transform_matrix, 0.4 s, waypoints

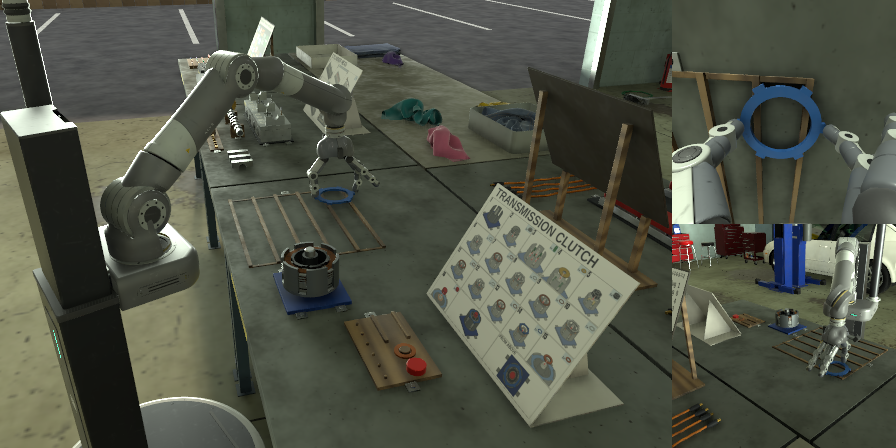R 721 146 885, 1 0 -100, 94 -34 1, 109, tips 0 -67 176, 30 125 157, 0 65 178, -30 125 157. Base. Camera -273 -1195 1601, 53 72 -45, 80 -60 0
matrix: 0.343 0.939 0.015 0.721 0.939 -0.343 0.000 0.146 0.005 0.014 -1.000 0.885; gripper: 0.109; thumb: 0.000 -0.067 0.176; index: 0.030 0.125 0.157; middle: 0.000 0.065 0.178; ring: -0.030 0.125 0.157
base: 0.000 0.000 0.000

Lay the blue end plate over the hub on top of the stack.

matrix: 0.343 0.939 0.017 0.721 0.939 -0.343 0.000 0.146 0.006 0.016 -1.000 0.883; gripper: 0.100; thumb: 0.000 -0.063 0.176; index: 0.030 0.125 0.156; middle: 0.000 0.060 0.178
